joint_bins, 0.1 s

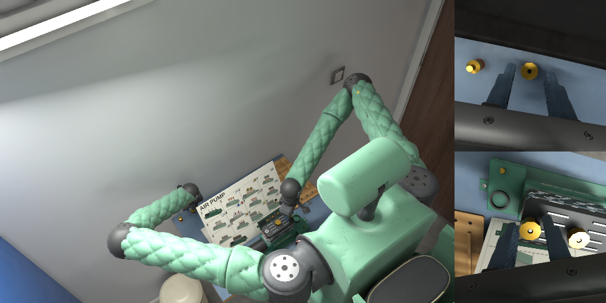R joints 88 32 -126 134 -119 65 -97, 443 -67 152, 0 1 -100, -45 90 0, 32. L joints 83 41 -122 94 -118 47 -111, 809 259 51, 27 0 -96, 0 -100 0, 38. Torso joints 896. Base. Camera -205 496 1636, 58 -28 -76, -53 -84 -10

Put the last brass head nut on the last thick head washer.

133 123 122 128 129 123 91 74 128 128 128 128 128 128 128 87 128 128 128 128
